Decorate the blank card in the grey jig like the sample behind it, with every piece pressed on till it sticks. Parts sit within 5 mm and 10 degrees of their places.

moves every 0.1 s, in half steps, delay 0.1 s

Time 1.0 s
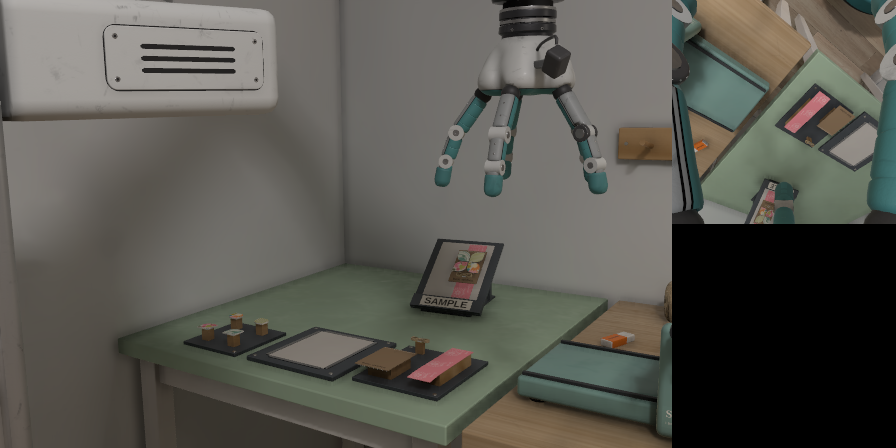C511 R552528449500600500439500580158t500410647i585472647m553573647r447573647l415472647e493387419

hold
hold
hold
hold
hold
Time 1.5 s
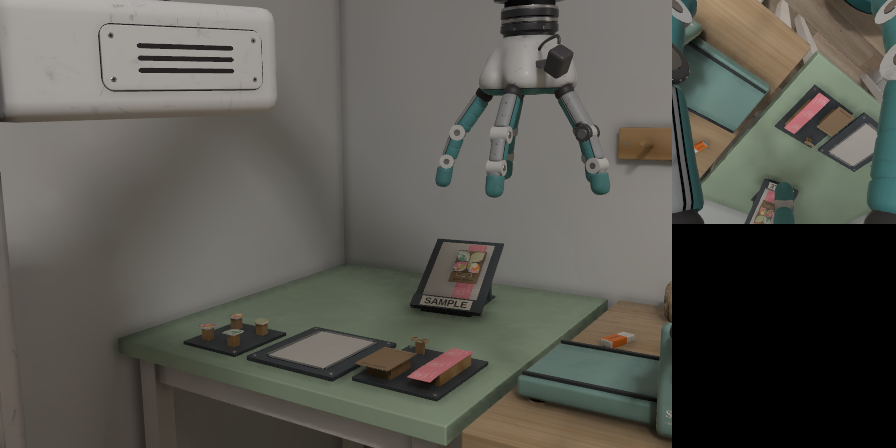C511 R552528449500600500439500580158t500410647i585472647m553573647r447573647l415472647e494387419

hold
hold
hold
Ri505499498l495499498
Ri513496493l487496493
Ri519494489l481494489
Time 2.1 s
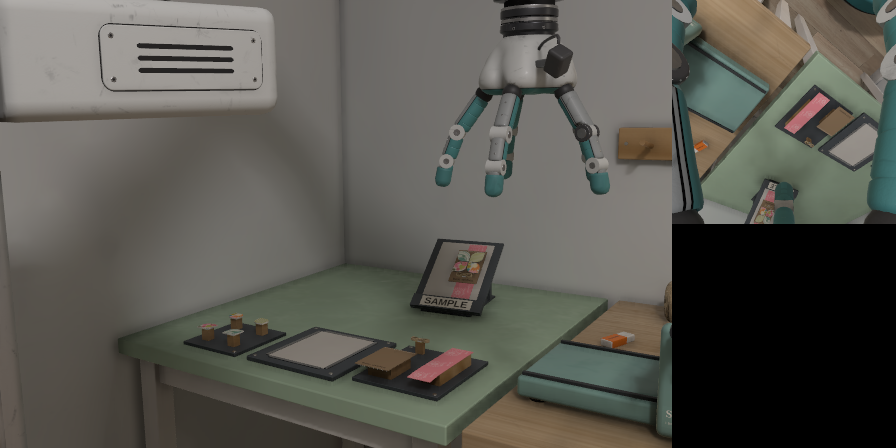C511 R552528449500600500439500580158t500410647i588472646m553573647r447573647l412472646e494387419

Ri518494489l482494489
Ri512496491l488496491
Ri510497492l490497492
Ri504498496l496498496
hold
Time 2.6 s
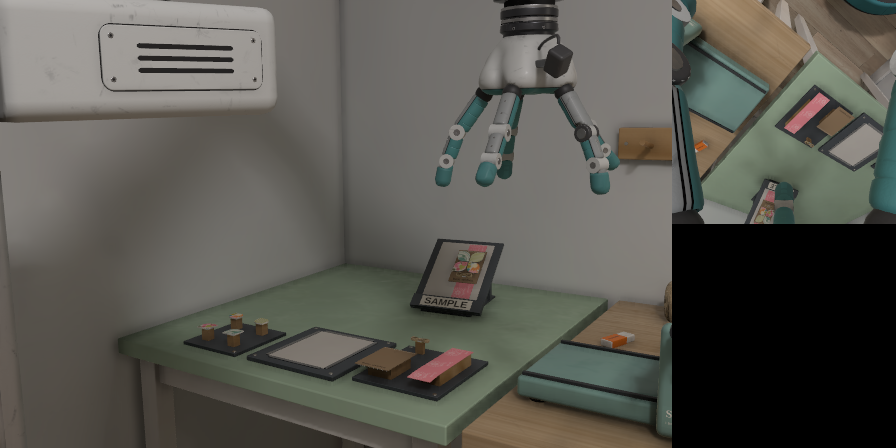C511 R552528449500600500439500580158t500410647i609465633m553573647r447573647l391465633e494387419

R498500500t500502500i503499497m499499500r501499500l497499497
R494508512500498500500t500505500i502500498m497496500r503496500l498500498
R490516526500494500500t500508500i501500499m495493500r505493500l499500499
R488524538500492500500t500510500m494492500r506492500
R485530544500492500500t500510500m494492500r506492500
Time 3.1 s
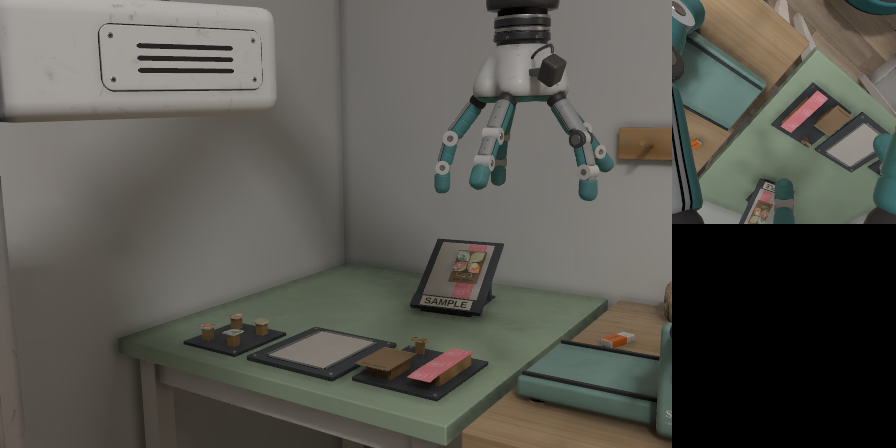C511 R551530453500600500437500578149t500417647i613463629m549567647r451567647l387463629e495388421

R483532546500492500500t500508500m494492500r506492500
R485528546502492500500t500506500m494491500r506491500
R483528546502492500500t500505500m494491500r506491500
R483530546502492500500t500506500m494491500r506491500
R485530546502492500500t500507500m494491500r506491500
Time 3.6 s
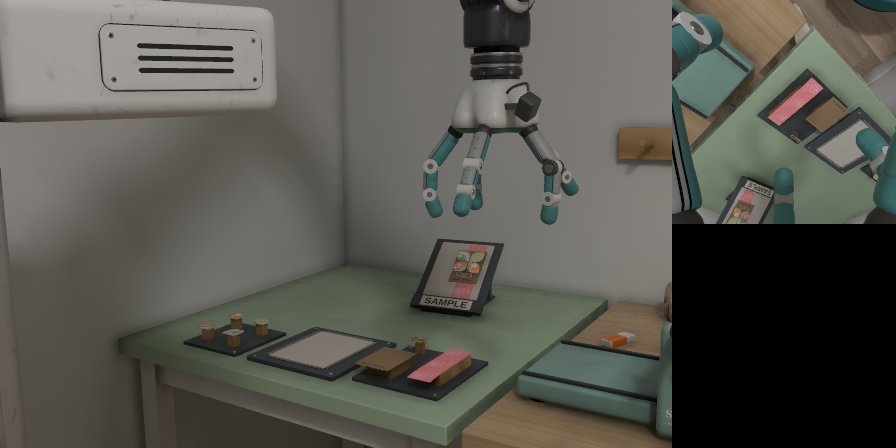C511 R546540468500600500431500572117t500430647i613463629m538552647r462552647l387463629e498395432

R485530544500492500500t500508500m493491500r507491500
R485530546500492500500t500508500m493491500r507491500
R483530546502492500500t500508500m493491500r507491500
R483530546502492500500t500508500m493491499r507491499
R485530546502490498500t500508500m493491495r507491495
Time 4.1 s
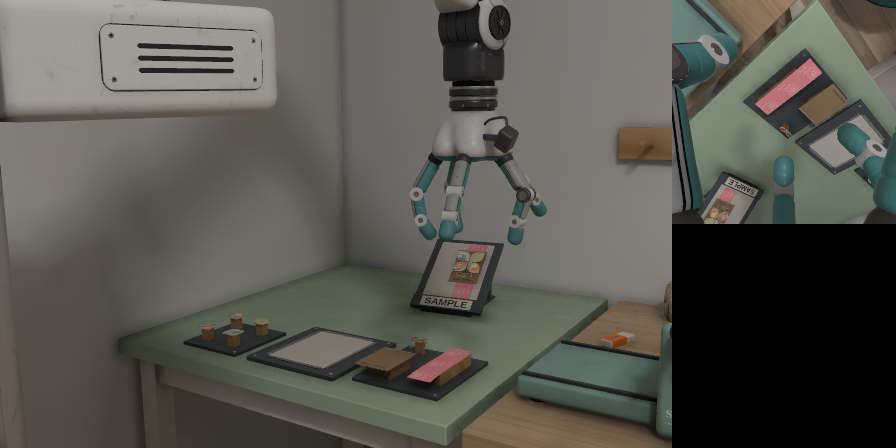C511 R542549482500600500425500566086t500443647i613463629m528539647r472539647l387463629e500402442

R485530544500490500500t500509500m493490491r507490491
R485530544500492500500t500510500m494491489r506491489
R488536540502494500500t500510497m497496494r503496494
R488540536502494500500t500511492m497497494r503497494
R490546530t500511489m498498496r502498496
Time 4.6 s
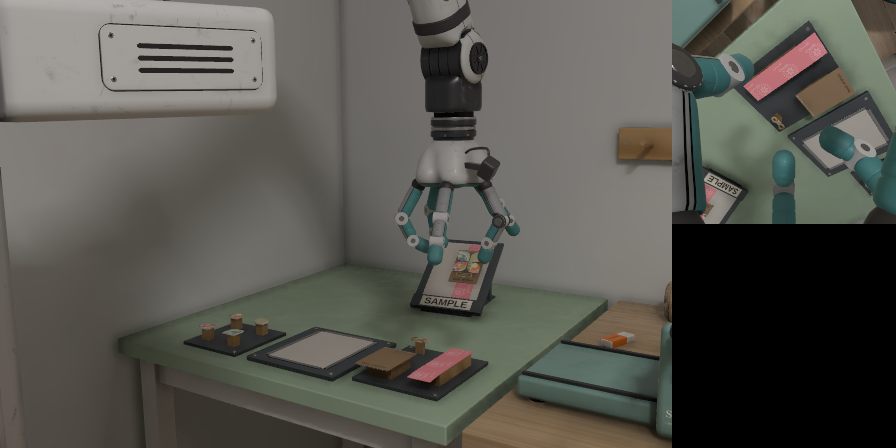C511 R539559494500600500420500561057t500458644i613463629m520528635r480528635l387463629e501412452

R492550524502496500500t500510489m499498497r501498497
R494552516t500508497i499500501m498496498r502496498l501500501
R496554510t500498502i501500500m500499500r500499500l499500500
R496556506t500499499
R496556508t500502498i499500501m499499500r501499500l501500501
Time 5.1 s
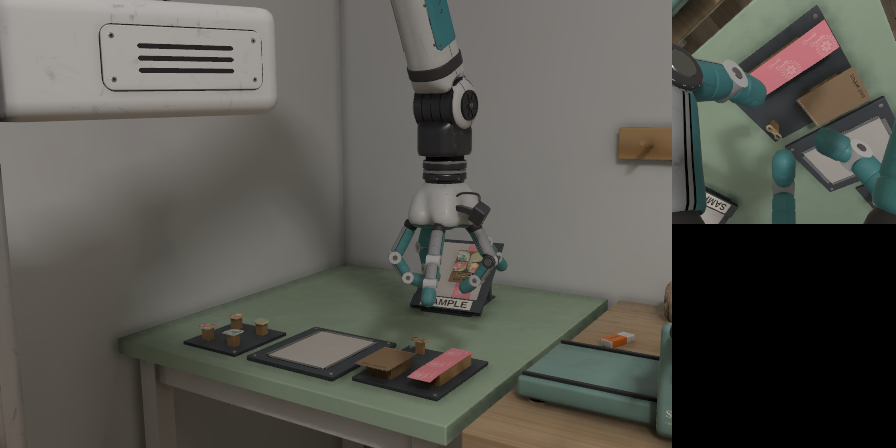C511 R537575499499600500419500559047t500466636i613463629m518524632r482524632l387463629e504424459

R496556508t500507496i497501503m497496498r503496498l503501503
R498554506t500501498i501500499m501501500r499501500l499500499
R498548506
R498538504
R498520500i502499498l498499498
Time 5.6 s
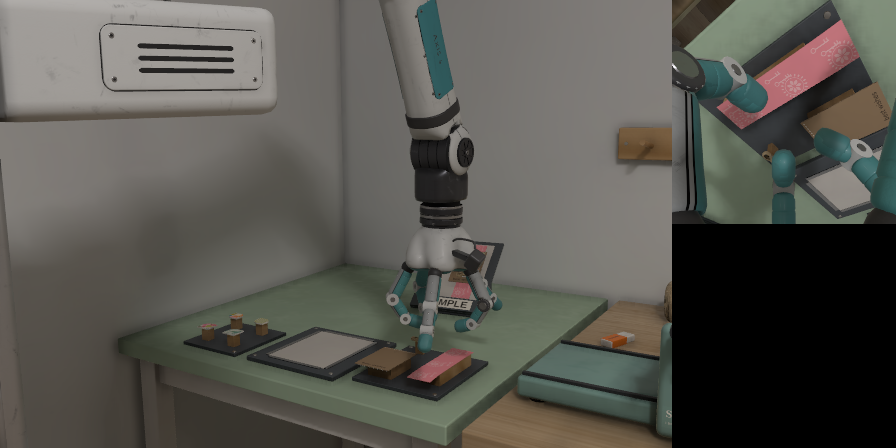C511 R536589502499600500419500559046t500469633i612464631m518525632r482525632l388464631e506437464

hold
R500498498
Ri500500499l500500499
R500500498
R500514498
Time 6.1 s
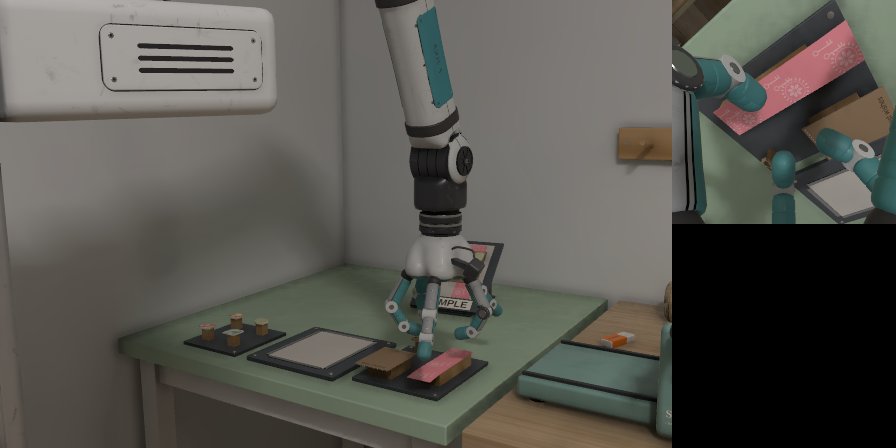C511 R536590502500600500419500559047t500468633i612464630m519525632r481525632l388464630e506437464

R500528496
R500538496i502499498l498499498
R498540496i502499498l498499498
R498532496
R500522496i504499496l496499496
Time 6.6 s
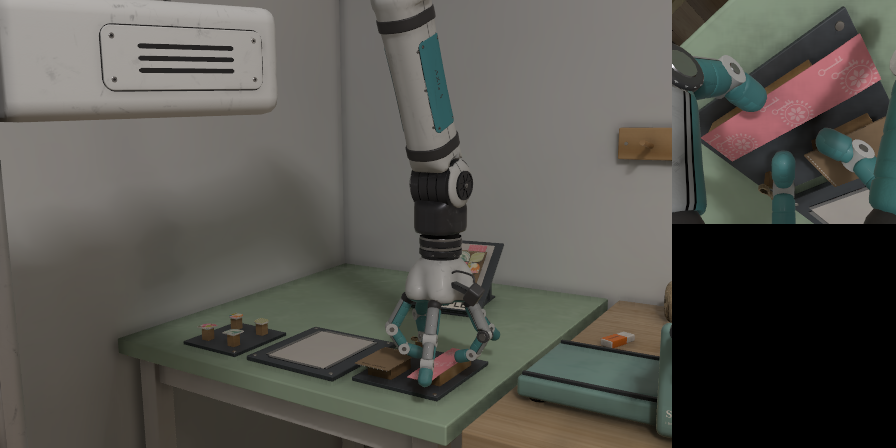C511 R536599502499600500419499559047t500468633i608465633m519525632r481525632l392465633e507445465

R500510498
hold
hold
Rt500501500m499499501r501499501
Rt500504500m497496501r503496501
Rt500508500m495494500r505494500
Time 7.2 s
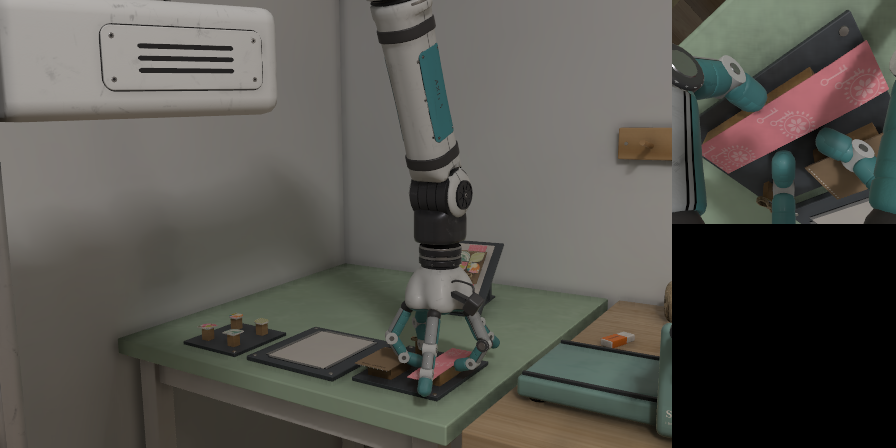C511 R536601502500600500419500559046t500469633i609465633m518525633r482525633l391465633e507448465

Rt500510500m494492500r506492500
Rt500503500m497496500r503496500
Rt500501499m500499499r500499499
Rt500502498i503499497m500499498r500499498l497499497
Ri502499498l498499498
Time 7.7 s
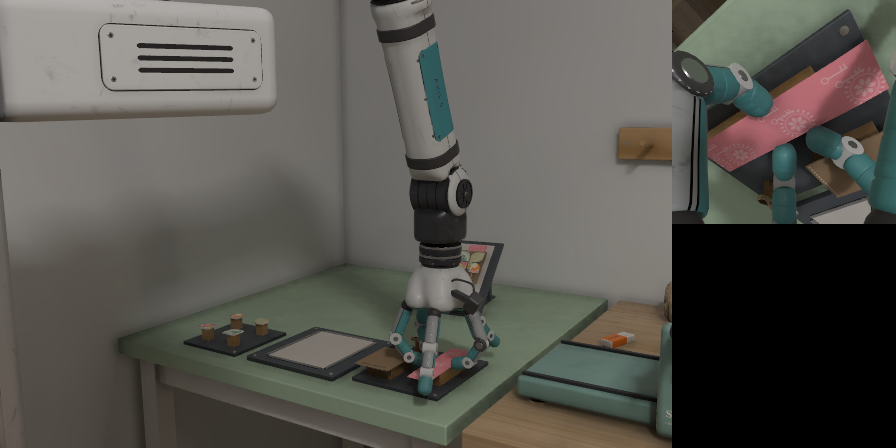C511 R536601502500600500419500559034t500474633i608465633m514520632r486520632l392465633e507447465

Ri501500499l499500499
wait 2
R498492498
R498484498
R500480498i502499498l498499498
R500472498t500502499m499499500r501499499
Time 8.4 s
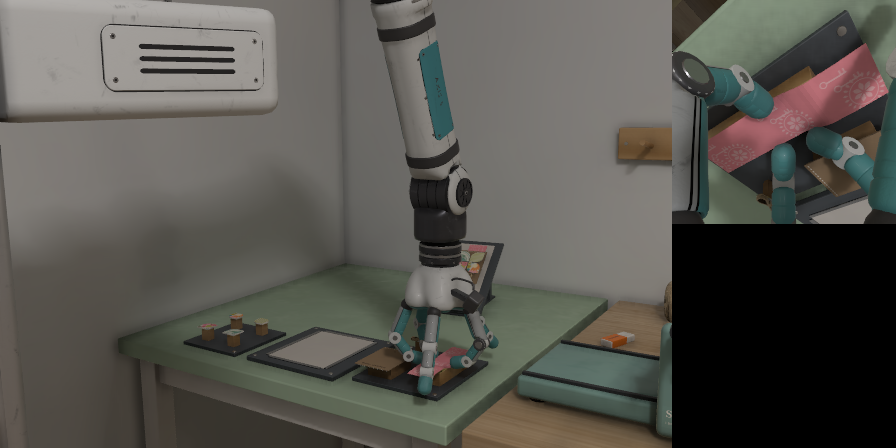C511 R536601501499600500419500559033t500475633i606466635m514520632r485519633l394466635e507447465

R500466498t500503498m499498499
R502462498500500498500
R502460496t500504497m498497499r502498499
R498466500
R482464514
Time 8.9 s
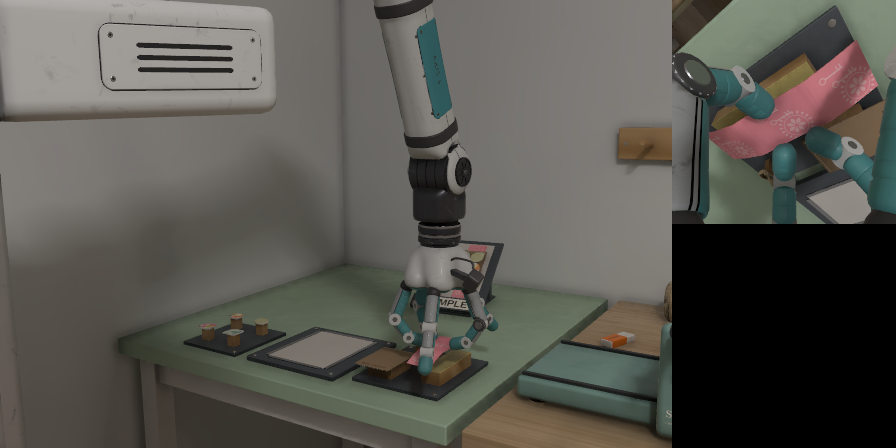C511 R536593501500600500419500559031t500476633i605466636m513519633r487519633l395466636e506440464

R460468530
R431480547
R409494563
R397500573
R395502573
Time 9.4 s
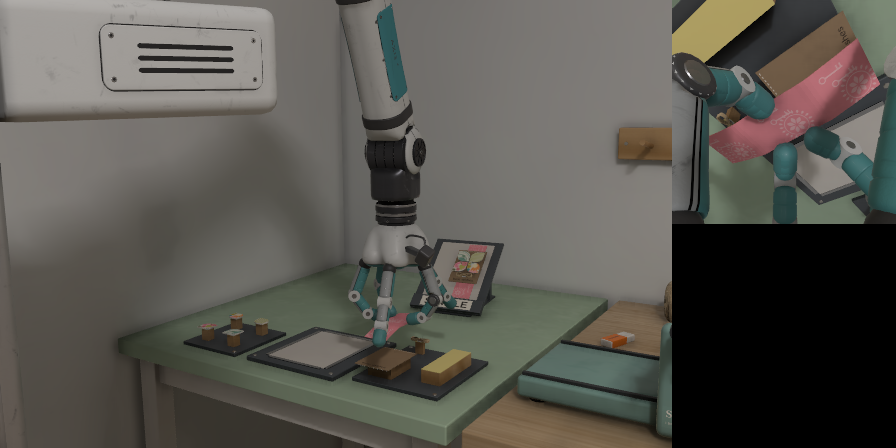C511 R516588516500600500419501559030t500476633i605466636m513519633r487519633l395466636e492436472

R403504567
R417510557
R446520535
R474528516
R492518504
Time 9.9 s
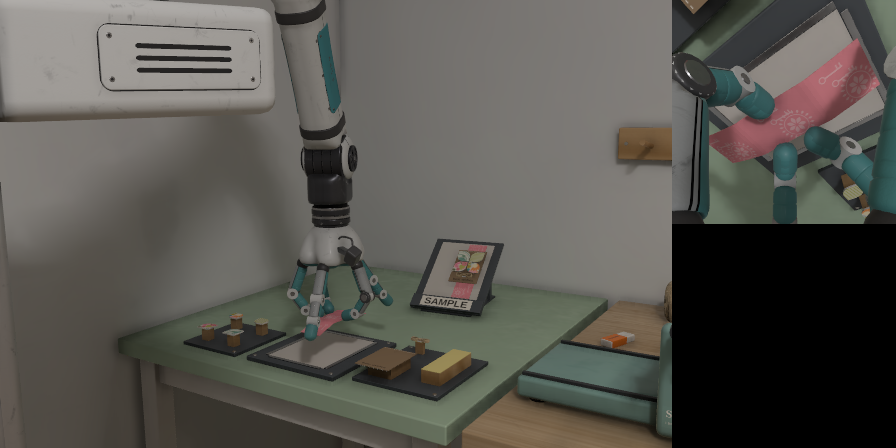C511 R498593530500600499419501559030t500476633i605466636m513519633r487519633l395466636e480443479

R498504500
hold
hold
hold
hold
R500496496
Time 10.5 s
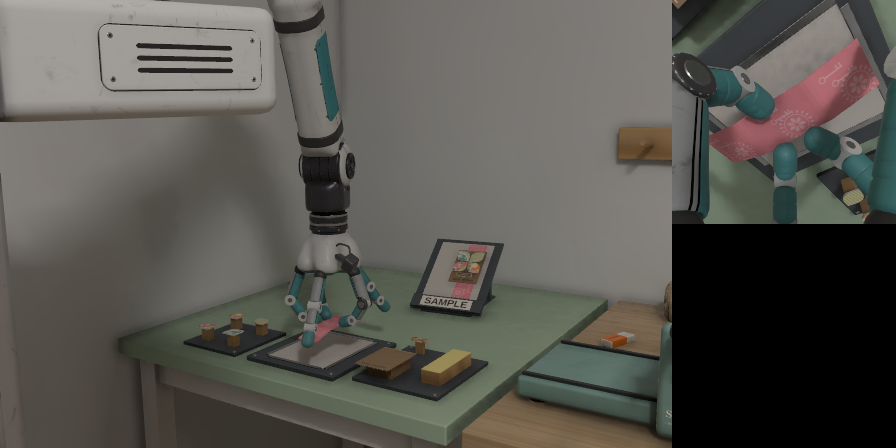C511 R497593530500600500419500559030t500476633i605466636m513519633r487519633l395466636e480443480

R500494496
hold
hold
hold
R500514498500502500500
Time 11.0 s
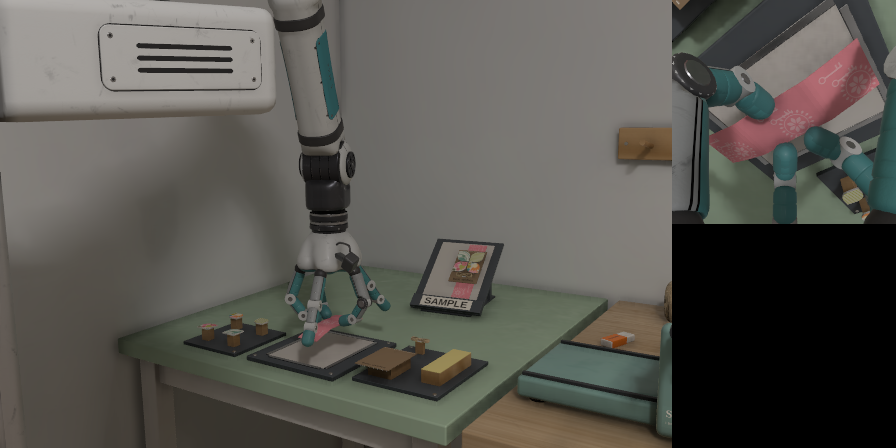C511 R497593530500600500419500559030t500476633i605466636m513519633r487519633l395466636e480443480

R502528498
R502530498
R500524498
R500522498
R500522498
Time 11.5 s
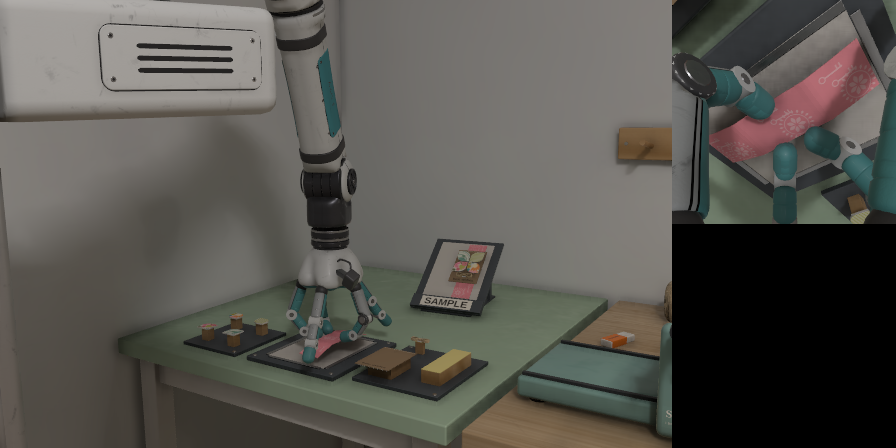C511 R498600530500600500420500560030t500476633i605466636m513519633r487519633l395466636e481449481

R500522498
R498522496
R500512498
R500502498
hold
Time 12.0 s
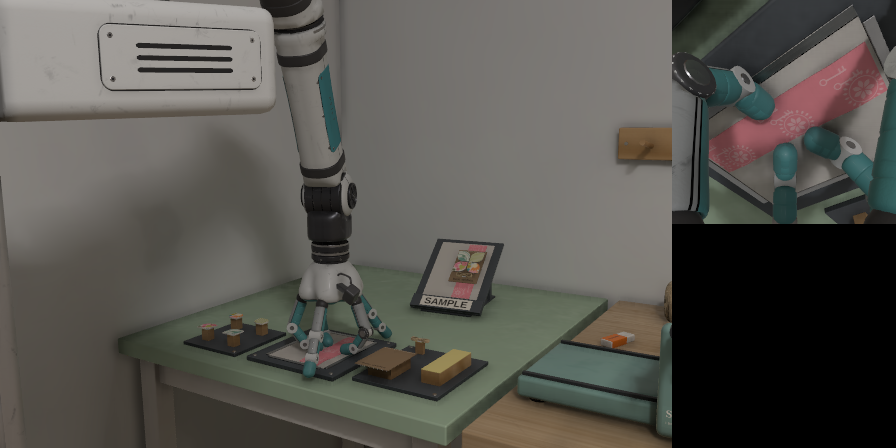C511 R498605530500600500420500560030t500476633i605466636m513519633r487519633l395466636e481454481

hold
Rt500502499i503499498m500498499r500498499l497499498
Rt500499500m502501500r498501500l495498495
Rt500495500i504499497m504504500r496505500l493498494
Rt500493500i505498495m505506500r495506500l494498495
Rt500493501i505498495m506506501r494506501
Rt500492502m505506502r494507502
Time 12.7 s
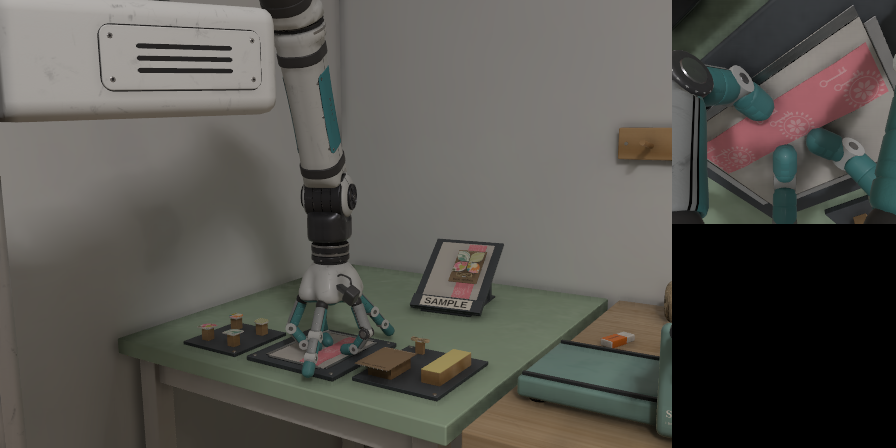C511 R498605530500600500420500560034t500475630i609465633m515522631r486519630l388464630e481454481

Rt500492503i503499498m504505502r495506503
Rt500492503m503504502r497504502
R504494494i503499497r497503502l498499498
R506486492498500498500t500498501r498502501l499499499
R512482486494500492500t500502500i499500501m499499499r501499499l501500500
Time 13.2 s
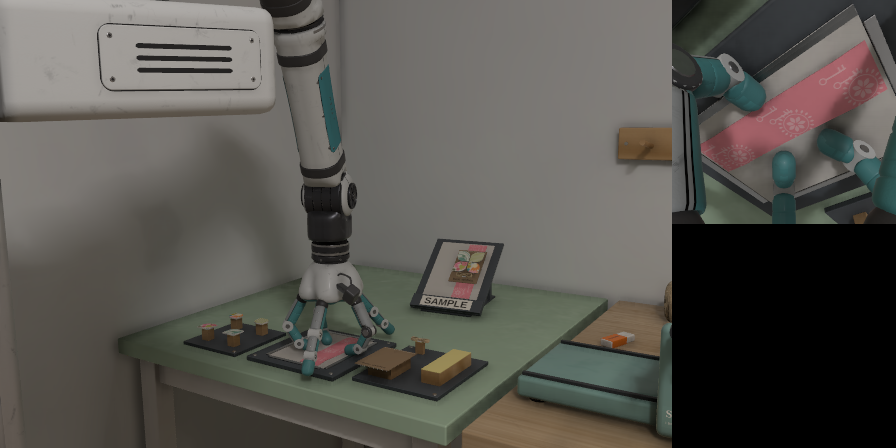C511 R498605530500600500420500560050t500467633i611464631m520527633r481526633l388464630e481454481

R522488478490500486500i496501503m498498499r502498499l502501502
R524498480490500486500i501500499m498498500r502498500l499500499
R516508488494498492500i501500499m499499500r501499500l499500499
R508512498498498496500i500500501l501501501
R508512506t500501500i496501503m500499500l504501503
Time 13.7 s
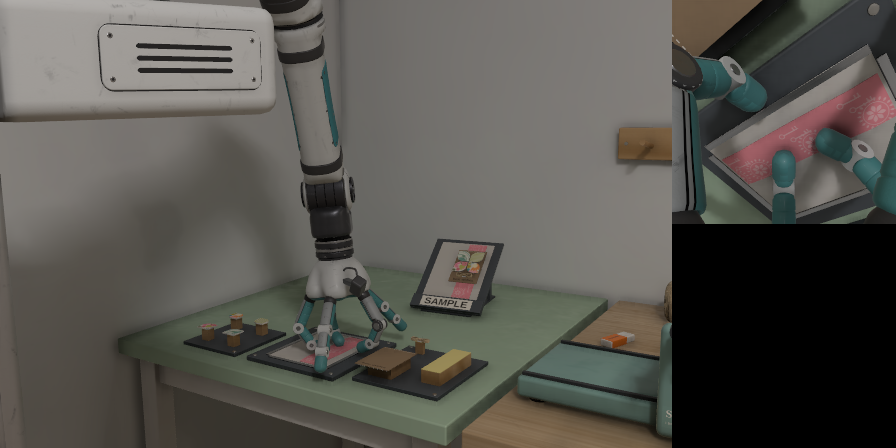C511 R503604526509599493420512559046t500469633i612464630m518525632r482525632l389464630e481454481

R514510518l504501504
R524508530i499501501m499501501l504501503
R528506534l503501502
R526506530i504499497l501500501
Rl501500501
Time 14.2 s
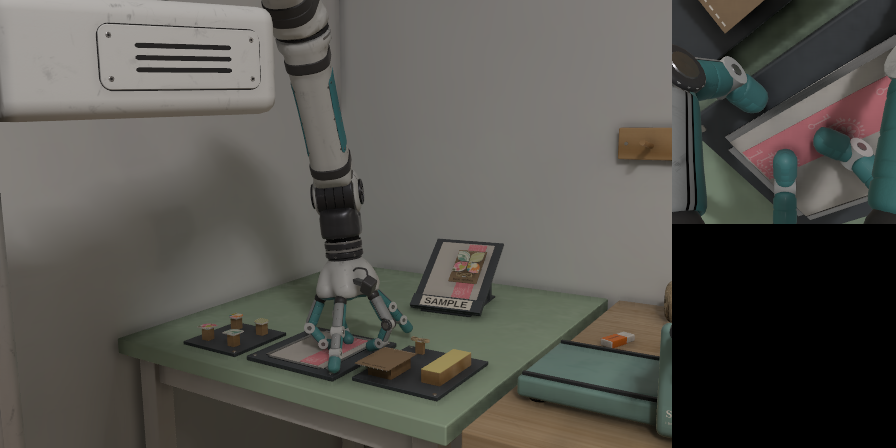C511 R507605532509599493420511558042t500469633i606466635m518522630r485523630l394465635e482459481

R496506490
R480506470l500500499
R471506458r499502502l500500499
R469506454l500501500
R469506452
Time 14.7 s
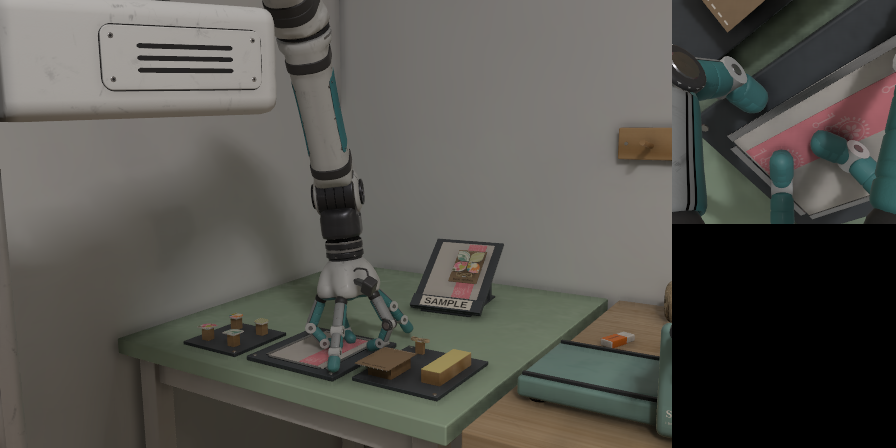C511 R505605529510599494420511559042t500470633i609465633m515523630r482522630l394465635e481456481

R469506452l500500501
R469506452
R469506456
R472506460l498499498
R480496468498500502500
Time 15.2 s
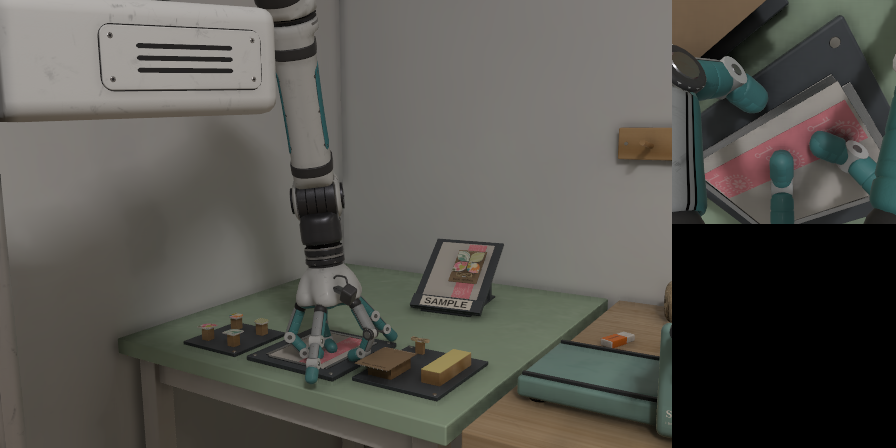C511 R498605519510599494420511559041t500470633i609465633m515522629r482522630l394465635e479450481

R490478480500500504500
R506454490504500506500t500500499
R522432486508500510500
R530434482508500512500t500499500i504498496m501500501r500501501l493498494
R530452482506500508500i503499497m500499500r500500501l494498494
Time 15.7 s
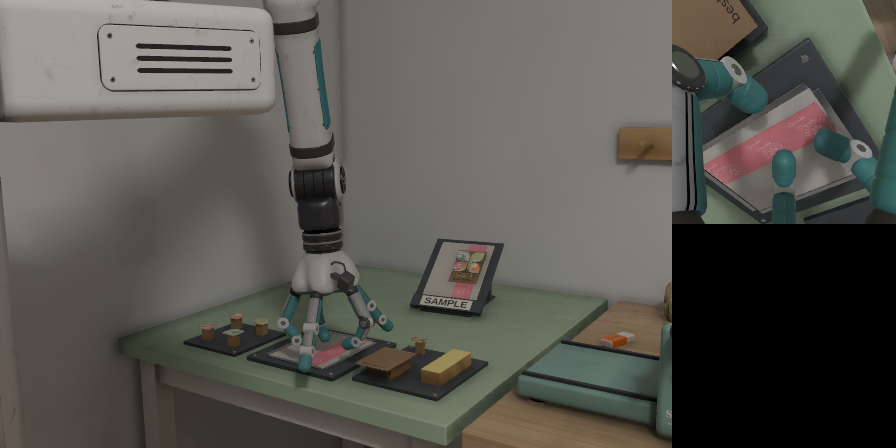C511 R498596515505600497420505559044t500470632i609465633m517524632r483524632l394466635e481440478

R522474486504500506500i501499499l496499496
Rt500501500r500499500l500500499
R502496498500500500500i504499497m500501500r499500500l497499498
Ri503499497m500501501
Rr500501500
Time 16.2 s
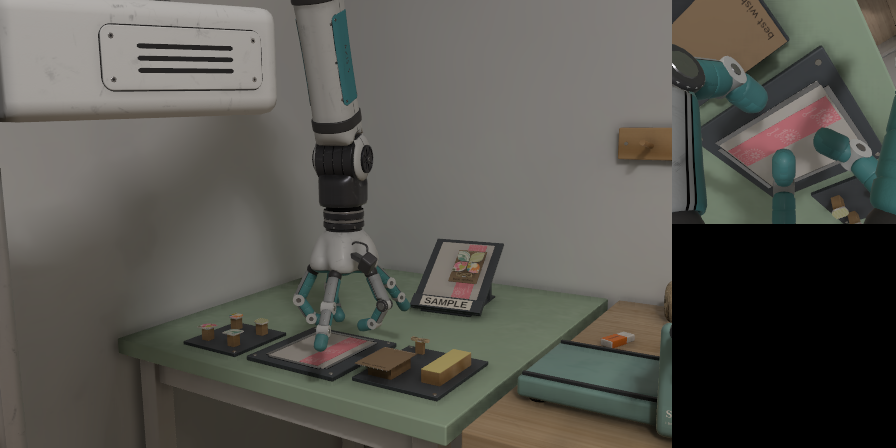C511 R503589513500600500419500559044t500470632i611464631m517524632r482524633l388464630e486433474

Rt500497503m502502503r499502503
Rt500489509i502499498m509512511r492512511
Rt500467516i503499497m522529516r479529516
Rt500453512m529540511r471540511
Rt500458505i501500499m526536503r474536503
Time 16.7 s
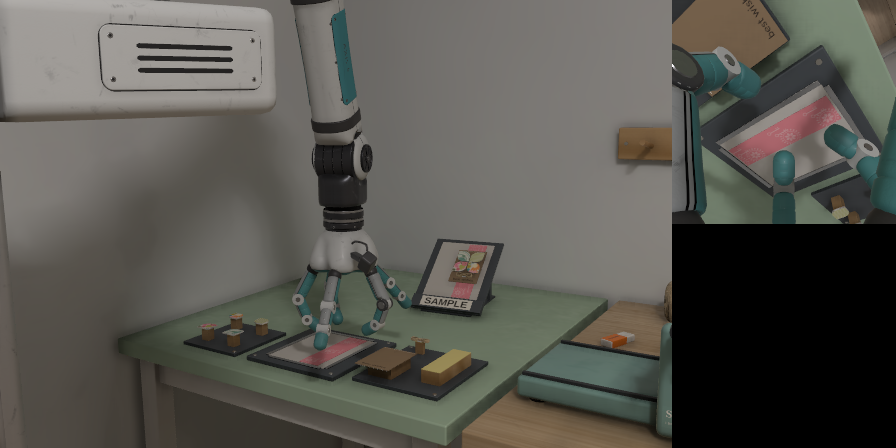C511 R503589513500600500419500559091t500447646i612463630m532544647r468544647l387463629e486433474

Rt500476499i501500499
Rt500490498r493509497
Rt500496499m502502499
Rt500496499
hold
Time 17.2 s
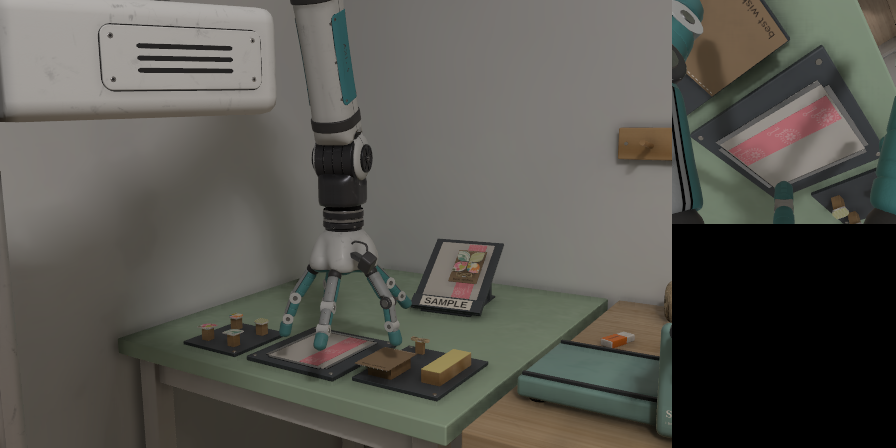C511 R503589513500600500419500559158t500413647i611464631m553573647r447572647l387463629e486433474

Rt500498499
R504500496t500506500m498498500r502497500
R510500492t500510500m496495500r505494500
R514500490t500512500m494493500r506492500
R514498490t500509500m494492499r506492500
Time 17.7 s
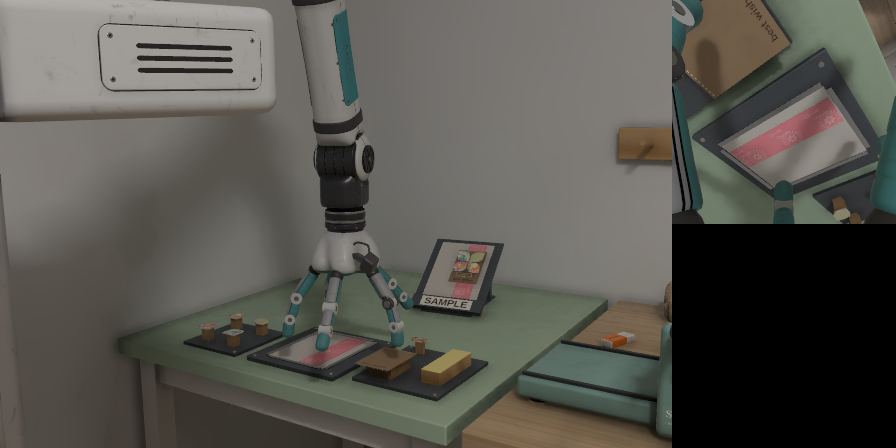C511 R504590512500600500419500559150t500419647i611464631m550568647r451568647l387463629e487434474

R516498490t500506500m494492499r506492500
R516500490t500504500m494492500r506492500
R516500490t500504500m494492500r507491500
R514500490t500505500m494491500r507491500
R514500490t500507500m494491500r507491500
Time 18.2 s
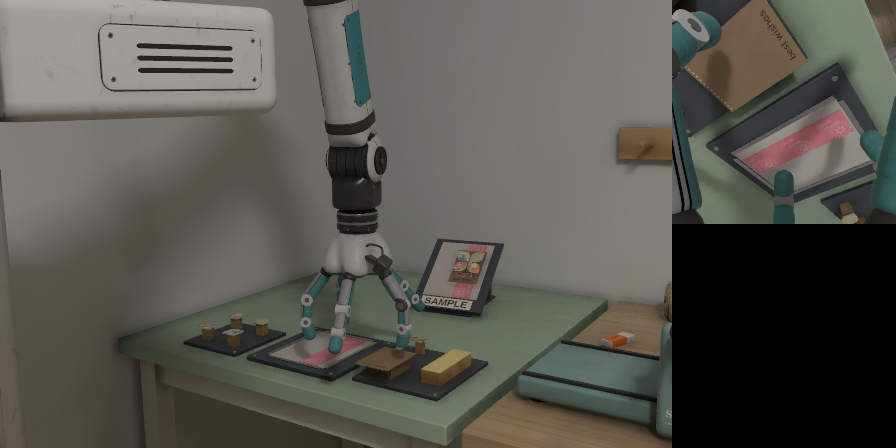C511 R508590510500600500420500559125t500428647i611464631m541557647r459556647l387463629e490434473

R516500490t500508500m493491500r507491500
R516500490t500508500m493491500r507491500
R514502490t500507500m493491500r507490500
R514502490t500508500m493490500r507490500
R516502490t500508500m494491500r503496500
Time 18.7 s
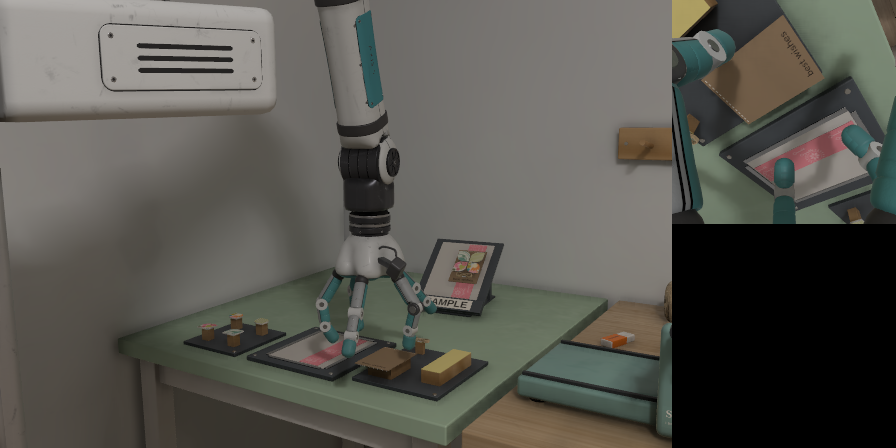C511 R513591508500600500419500559092t500440647i611464631m530542647r471541647l387463629e493435471

R516502490t500509500m497496500r503496500
R514504490t500509500m498497500r502497500
R510504492
Rt500506500
Rt500502499m499498499r501498499
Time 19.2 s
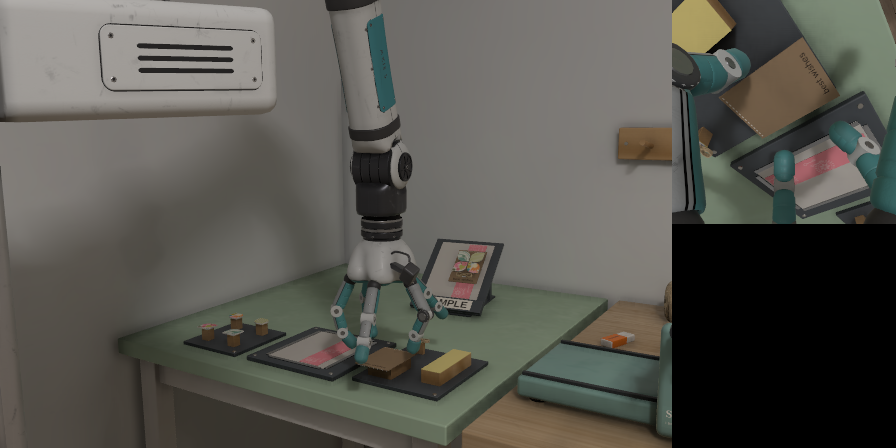C511 R516592506500600500419500559074t500452647i611464631m526536647r474536647l387463629e495436471

Rt500503499i500500499m498498499r501498499l503501503
Ri502500498m499499500r500499500l501500500
R500504498t500502500i503499497m500501500r499501500
R500514498i502499498l499500499
R500520498i503499497r500501500
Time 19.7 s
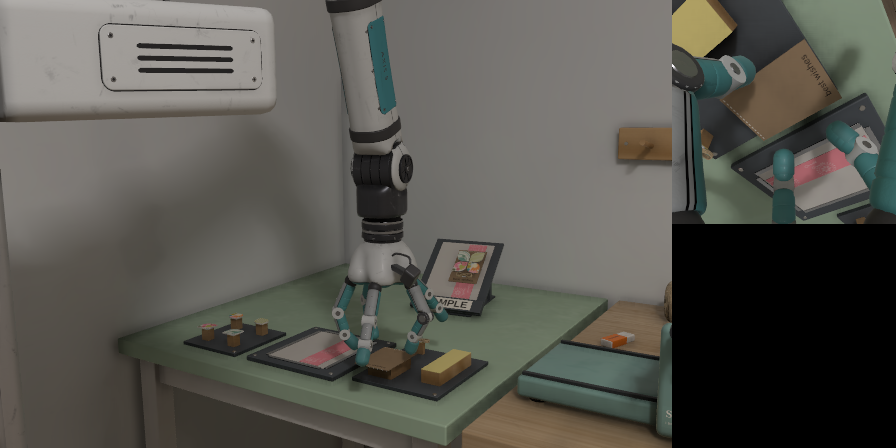C511 R516594506500600500419500559070t500457646i610464632m525535646r475535646l388464630e496438471

R500518498i504499496
R500512498i504499496
hold
hold
Rt500501500i502499498m500499500r500499500
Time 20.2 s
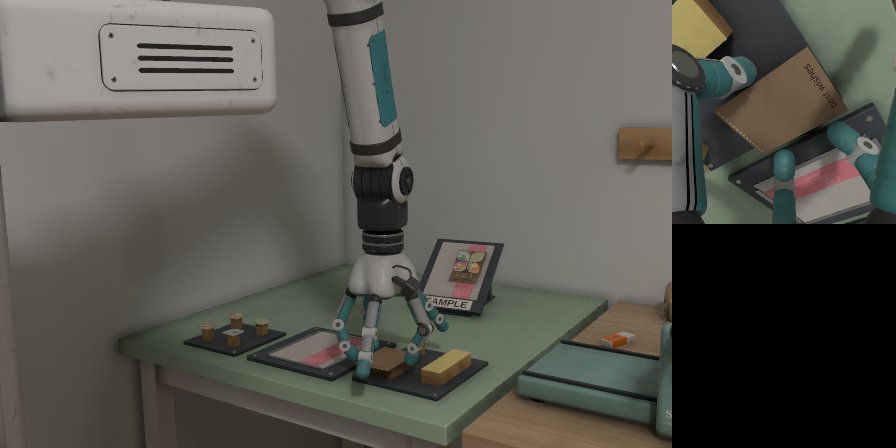C511 R517597506500600500419500559070t500457646i610464631m525535646r475535646l388464629e496440472

Rt500505500m498496500r502496500
Rt500508500m496493500r504494500
Rt500510500m494491500r506492500
Rt500510500m493491500r507491500
Rt500501500m499500500r501500500
Rt500506498i499500501m497495498r503496498l504501504
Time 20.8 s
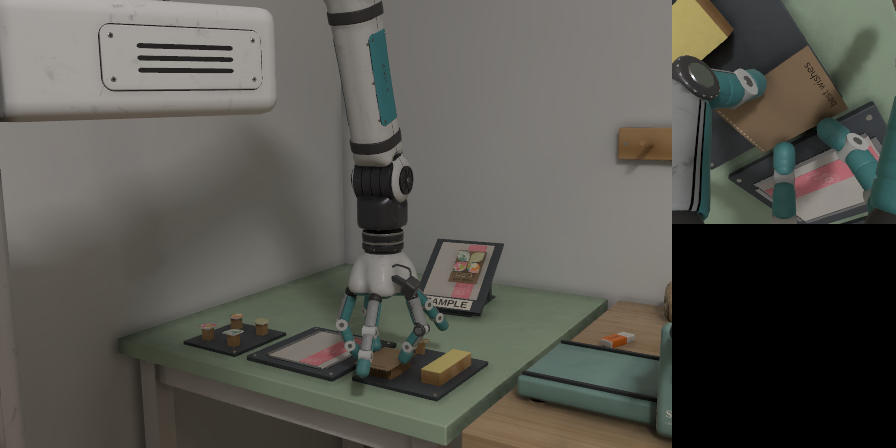C511 R516597507500600500419500559050t500468646i611464631m520527647r480527647l388464629e496440472

Rt500506498i496501503m496495498r503495498l506502505
Ri494502505l506502505
Ri495502505l506502505
Ri494502505l506502505
Rl506502505
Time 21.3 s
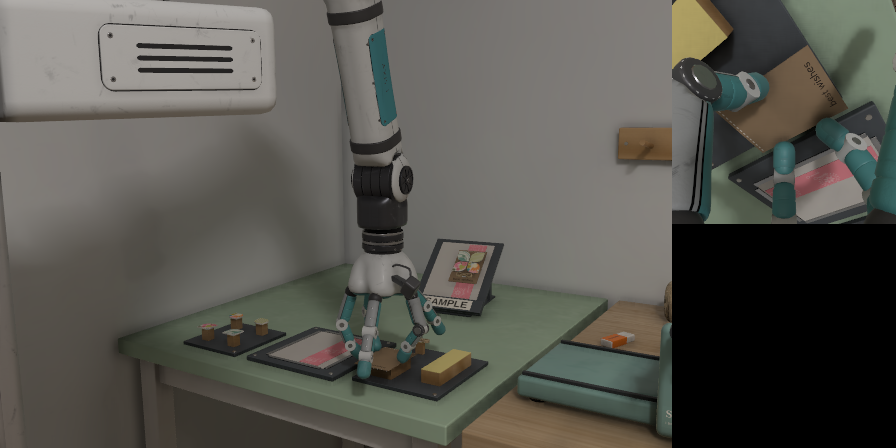C511 R516597507500600500419500559049t500470646i605466636m520527647r480527647l395466636e496440472

Ri498501502l505502504
Rl502501501
R500492496l499500499
R498484500l500500499
R488480514l503501502
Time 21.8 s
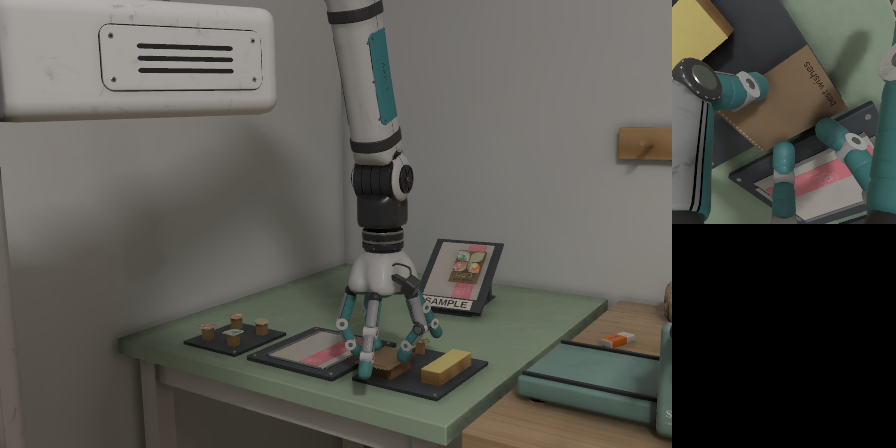C511 R516595507500600500420500559049t500469646i601467639m519527647r480527647l399468639e496439471

R472482534
R453490559l505501503
R437498581l503500501
R433502585
R439504575l502501501
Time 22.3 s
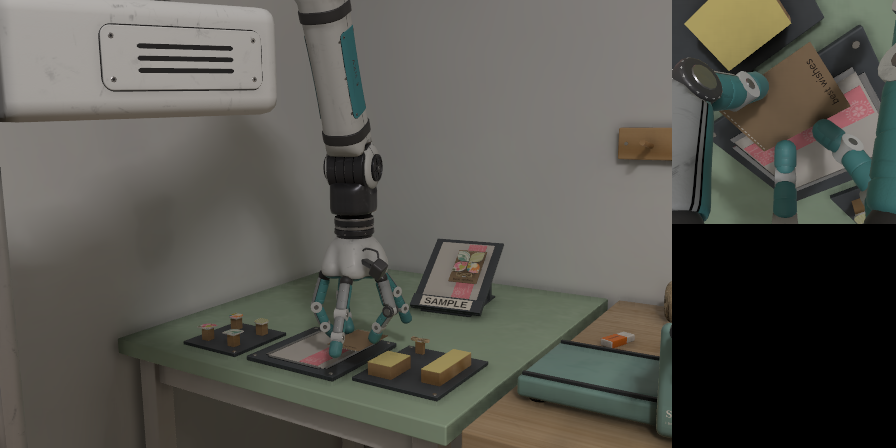C511 R503594524500600500419500559047t500469646i601467639m517527646r482527646l405469642e484442478

R457514551
R478522526
R492514510
hold
hold
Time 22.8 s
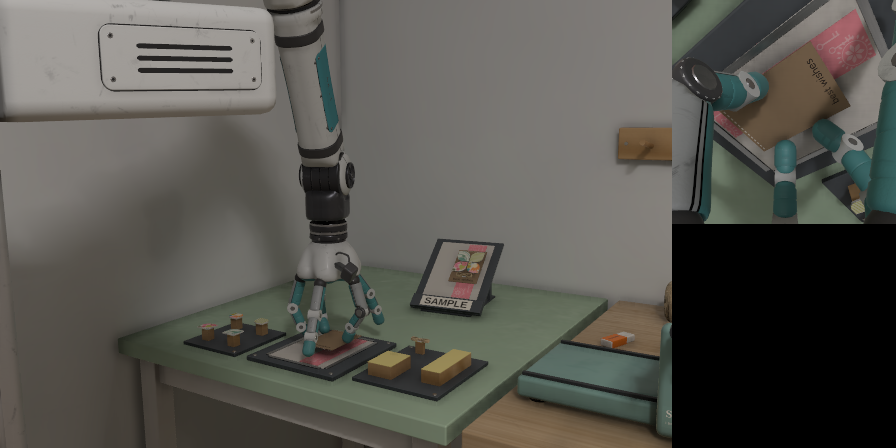C511 R497597533500600500420500559047t500469646i601467639m517527646r482526646l406470643e480448481

R500498496
R500500498
R502508500
R504518502
R502518500
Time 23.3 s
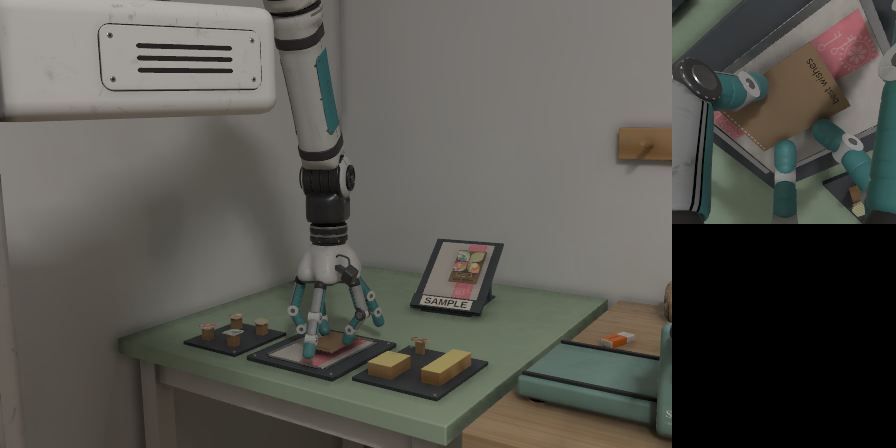C511 R497599533500600500419500559046t500469646i601467639m517526646r482526646l406470643e480449481

R500512498
R500510498
R500514498
hold
hold
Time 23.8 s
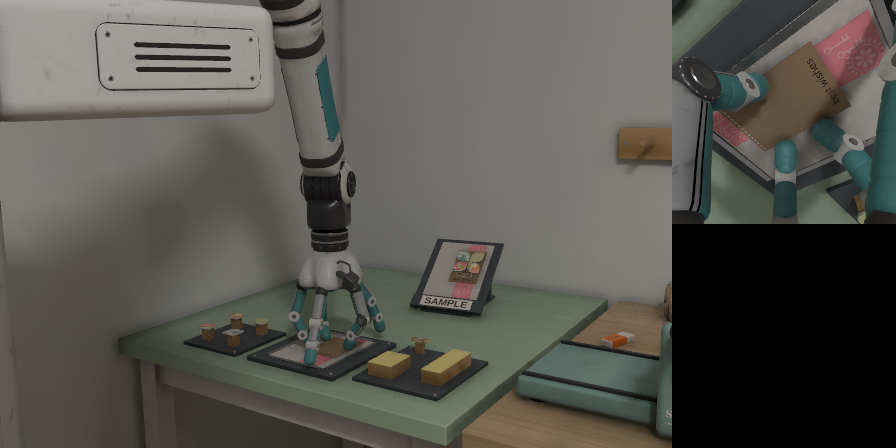C511 R498601533500600500420500560046t500469646i601467639m517526646r483526646l406470643e480452481

Rt500505499
Rt500501500i504499497m501498500r499499500l495498497
Rt500495500m504503500r496503500l487496492
Rt500490501i509497492m507506501r494506501l487496491
Rt500489501i507497494m507507501r493507501l488496491
Rt500488502i507498494m507507501r493507501l495498496
R500510496t500487503i505498495m506507501r494507501l495498496
